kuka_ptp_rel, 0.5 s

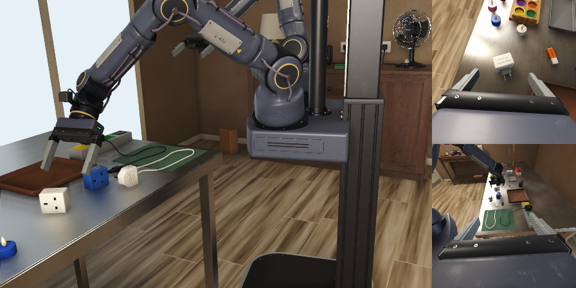R joints 9 13 4 119 61 56 53, 418 -69 294, 22 90 -37, 97 -22 4, 110. L joints 36 44 19 86 91 -61 118, 501 546 86, 3 64 -77, 100 -5 0, 110. Torso joints 524. Camera -140 1312 409, 31 -90 -29, -95 -31 -5

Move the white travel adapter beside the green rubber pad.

L: PTP_REL {A1 -1.03, A2 6.12, A3 -1.00, A4 -10.18, A5 4.93, A6 -6.16, A7 2.32}
L: GRIP(83.0)
